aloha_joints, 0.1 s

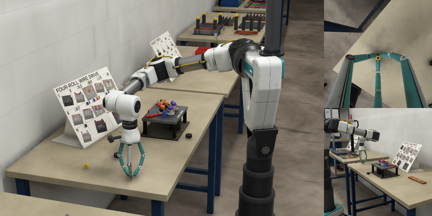R joints 74 33 -87 93 -105 84 -22, 502 -62 19, 0 0 -100, -13 -99 0, 11, tips 0 -11 199, 10 6 200, -11 6 199. Torso joints 368. Base. Camera 546 1626 927, -9 -93 -35, -99 10 -1
[1.289, 0.574, -1.510, 1.622, -1.841, 1.473, -0.384, 0.06, 0.000, -0.011, 0.199, 0.010, 0.006, 0.200, -0.011, 0.006, 0.199, 0.368, 0.000, 0.000, 0.000]

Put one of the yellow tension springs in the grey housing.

[1.303, 0.594, -1.500, 1.646, -1.826, 1.490, -0.367, 0.00, 0.000, -0.001, 0.196, -0.003, -0.003, 0.193, 0.003, -0.002, 0.194, 0.368, 0.000, 0.000, 0.000]
